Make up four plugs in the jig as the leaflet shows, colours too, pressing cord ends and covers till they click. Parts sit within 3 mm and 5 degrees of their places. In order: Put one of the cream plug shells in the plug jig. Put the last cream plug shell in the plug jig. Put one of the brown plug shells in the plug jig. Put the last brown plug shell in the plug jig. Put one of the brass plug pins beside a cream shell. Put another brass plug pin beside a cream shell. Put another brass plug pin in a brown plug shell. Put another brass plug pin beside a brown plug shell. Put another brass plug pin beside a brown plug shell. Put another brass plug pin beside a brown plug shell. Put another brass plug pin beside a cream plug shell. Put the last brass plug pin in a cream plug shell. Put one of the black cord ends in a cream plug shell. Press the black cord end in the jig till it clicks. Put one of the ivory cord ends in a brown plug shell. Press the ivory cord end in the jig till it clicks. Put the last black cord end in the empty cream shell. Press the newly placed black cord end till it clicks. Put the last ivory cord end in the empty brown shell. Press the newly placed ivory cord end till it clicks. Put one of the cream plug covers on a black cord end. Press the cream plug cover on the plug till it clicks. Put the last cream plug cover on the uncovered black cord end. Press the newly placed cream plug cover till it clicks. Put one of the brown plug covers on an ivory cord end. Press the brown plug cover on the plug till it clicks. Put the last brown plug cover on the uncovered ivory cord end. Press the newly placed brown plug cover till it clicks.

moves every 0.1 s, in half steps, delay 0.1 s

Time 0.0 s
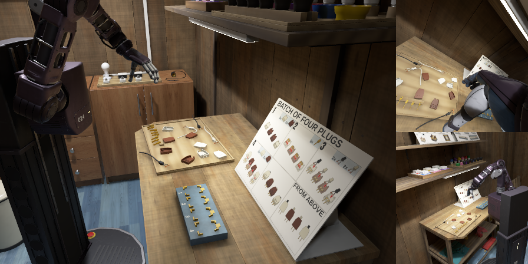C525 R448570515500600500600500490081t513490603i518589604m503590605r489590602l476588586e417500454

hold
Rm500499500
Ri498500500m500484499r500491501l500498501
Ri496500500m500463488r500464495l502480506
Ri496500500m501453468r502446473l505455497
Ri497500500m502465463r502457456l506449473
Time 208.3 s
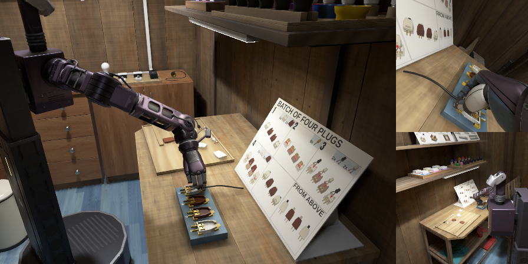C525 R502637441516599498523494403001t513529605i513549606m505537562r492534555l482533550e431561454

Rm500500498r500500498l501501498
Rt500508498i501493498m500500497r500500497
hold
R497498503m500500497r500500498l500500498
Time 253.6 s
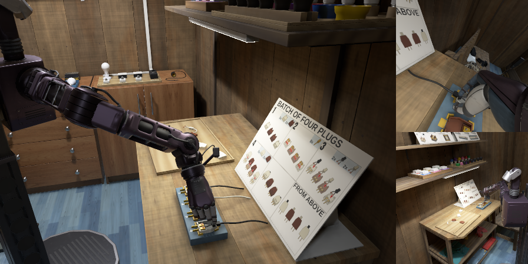C525 R509634402524597510519505402009t512525604i512556606m505536563r492534556l482533550e432561416

R497492503i500498499
hold
R498498501
Ri500499500
hold
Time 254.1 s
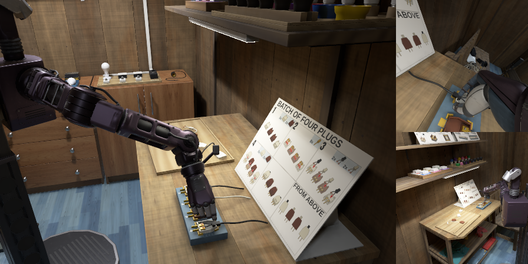C525 R509632403524596510519506402008t512525604i513554605m505537563r492534556l482533550e431560416

R500498500498500499500
R513502493495500495500
R523506486491500490500
R518514489492500492500
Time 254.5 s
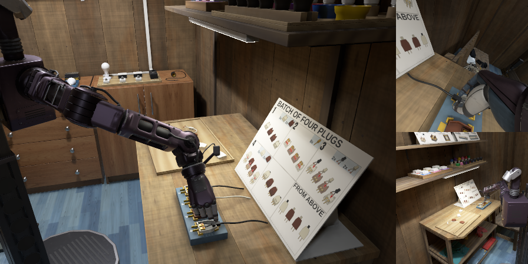C525 R511633401528596507519502402008t512525604i513554605m505536563r492534556l482533550e433561417

R505518497
R499516502
R499512502
hold
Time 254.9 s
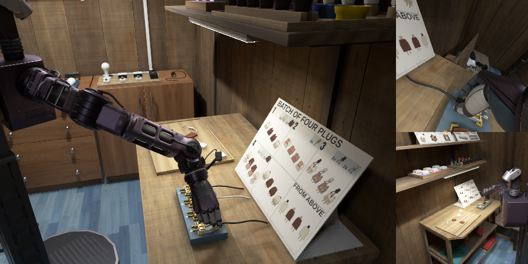C525 R512636400529596505519500402008t512525604i513554605m505536563r492534556l482533550e434563418

hold
hold
Rt500504500i501495500
hold
Rt500504500i500494500
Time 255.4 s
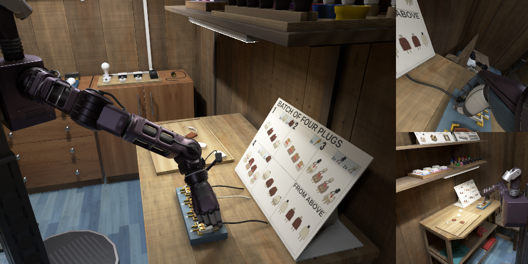C525 R512636400529596505519499402005t512527604i513551606m505536563r492534556l482533550e434563419

Rt500504500i500494500
Rt500503500i500498500
Rt501504499i501495498m500500499r500500499
Rt501507497i502492496m500500497r500500498l500500498
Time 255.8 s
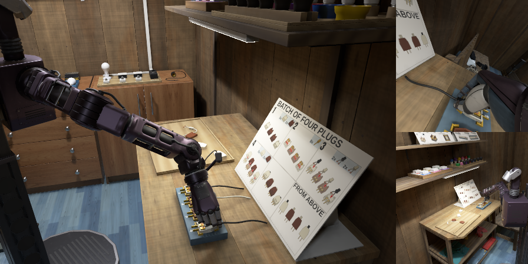C525 R512636400529596505519499402001t512529605i513548606m505536562r492534555l482533550e434563419

Rr500500497
R497498505t500509497i501491497m500500497l500500498
R497496505t501509498m500500497r500500498l500500498
R499494502r500500498
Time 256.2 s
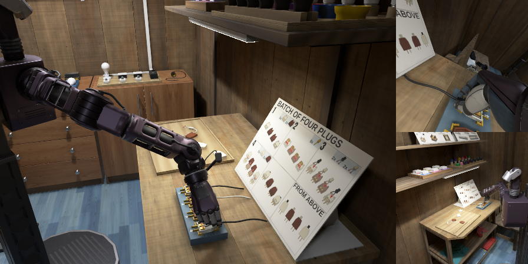C525 R512636400529596505519499402000t512530604i513548605m505537559r492533553l482533548e434563419

Rt501508498m500500497r500500498l500500498
R500496500
Rm500500497r500501498l500501498
hold
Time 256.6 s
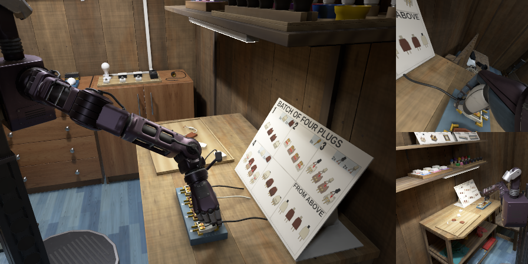C525 R512636400529596505519500402000t512529604i513548606m505537556r492533551l482533546e434563419

hold
hold
Rm500501500r499501499
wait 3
R499502502
hold
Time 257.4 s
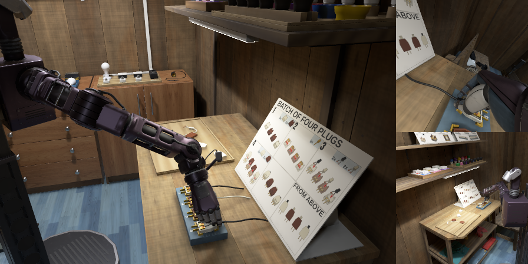C525 R512636400529596505519500402001t512529604i513548606m505538554r491535549l482534544e434563419

R499502502
hold
hold
hold
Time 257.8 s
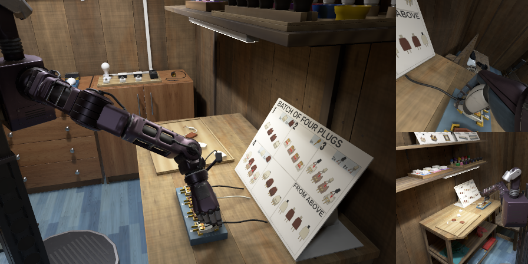C525 R513636400529596505519500402001t512529604i513548606m505538554r491535549l482534544e434563419

Rt501504499i501496499
Rt499500500i500499500
Rt500498500i500502500
Rt500496500i499504500
Rt500496500i499504500
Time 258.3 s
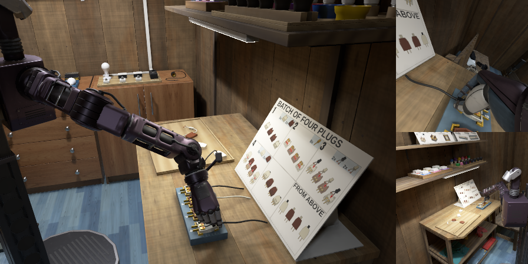C525 R512636400529596505519500402003t512528605i513549606m505538554r491535549l482534544e434563419

Ri499504500
Rt500499500m500499503r500499503l500499502
Rm500500503r500499504l501498503
Rm500501504r500499503
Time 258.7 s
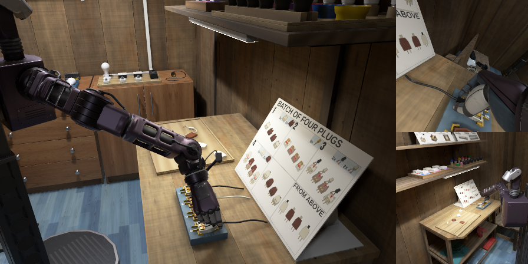C525 R513636400529596505519500402008t512525605i513553606m505537556r491534550l482534545e434563419

Rm500500505r500500502l501499502
R498496501m500499503r500500502
R498492501m500499502l500500501
R499484502r500500502l500500501
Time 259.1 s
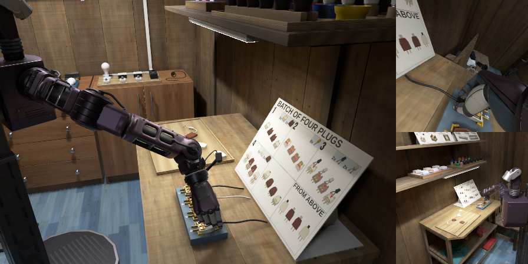C525 R512636400529596505519499402008t512525605i513554606m505537561r491534553l482532548e434563419

R499478502m500500501
R497480503m500500501l500500501
R499488502r500500501
Rm500500501
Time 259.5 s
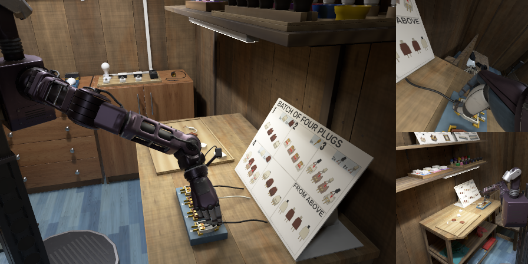C525 R512633400529596505519499402008t512525605i513554606m506537562r491534555l482532549e433562418

Rl500501501
hold
R497496503t500499500i500501500
R497480511498494501500
R495464526494486500500
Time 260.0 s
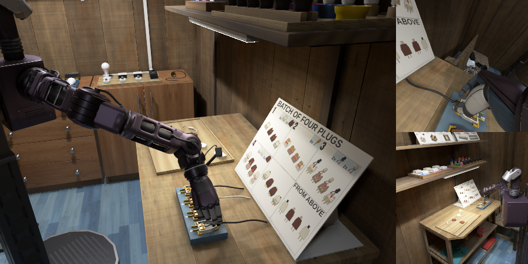C525 R512632400529596505520499402009t512524605i513554606m506537562r491534555l482533550e433562418

R491468552489470499500
R489484575485456500500
R489496590482448501500e487494489
R487500592482446501500
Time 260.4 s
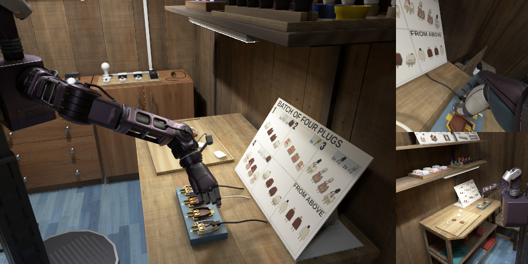C525 R511627412528596504542491410009t512524605i513555606m506537562r491534555l482533550e429558414

R488500594482446501500
R487500592482446503500
R488500594482444503500
R490498594484444502500
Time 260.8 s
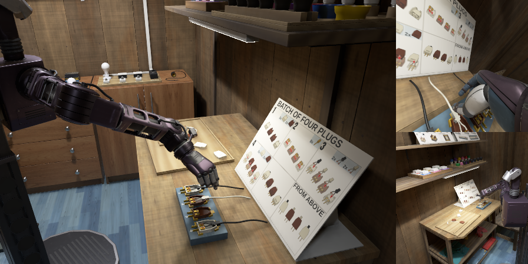C525 R508627430526597501573481434009t512524605i513555606m506537562r491534555l482533550e428557414

R488498594484444502500
R488500594484444502500
R487500592484446502500
R487500592485446504500
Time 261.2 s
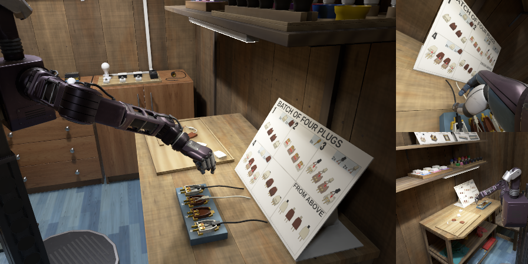C525 R506627450525597499593476471009t512524605i513555606m506537562r491534555l482533550e430558415

R487498592485446504500
R487500592485444504500
R487500592485444504500
R487500592485444504500
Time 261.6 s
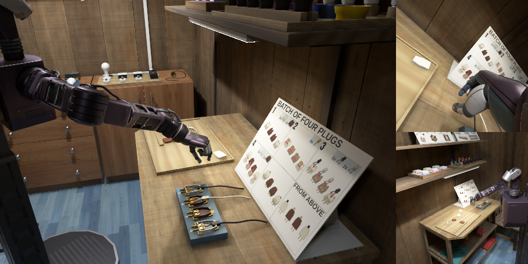C525 R503627469523597497597478512009t512524605i513555606m506537562r491534555l482533550e433560418

R487498592485444506500
R489498592485446506500
R488498594485444506500
R487500592487444506500
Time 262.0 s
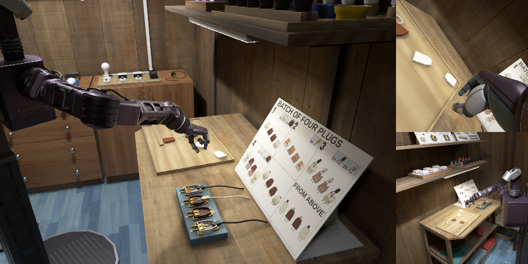C525 R501627487520598494585485550009t512524605i513555606m506537562r491534555l482533550e438565423

R487498592487444506500
R489498592487444506500
R486498597487446506500e535526563
R486500603489452505500
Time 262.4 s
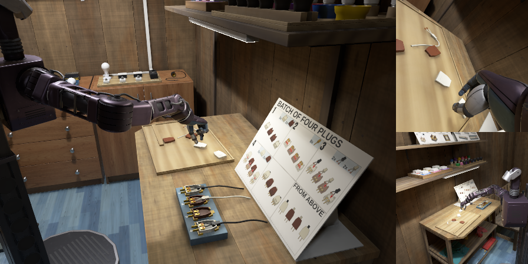C525 R498627506518598493559495581009t512524605i513555606m506537562r491534555l482533550e444571432

R484498618492470502500
R481500633496488501500
R479498640
R481498638
